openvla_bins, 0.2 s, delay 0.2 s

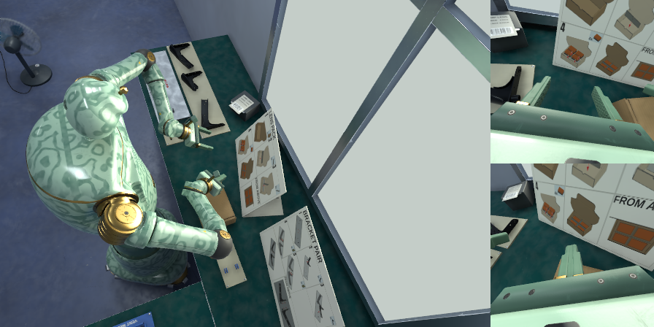R -100 61 1413, 50 -22 84, 73 63 -27, 0. L -168 -109 1484, 76 22 62, 13 87 -47, 79. Base. Camera 2177, 9 -49 -87

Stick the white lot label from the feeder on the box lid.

128 128 128 128 128 128 1 128 128 128 128 128 128 183 128 128 128
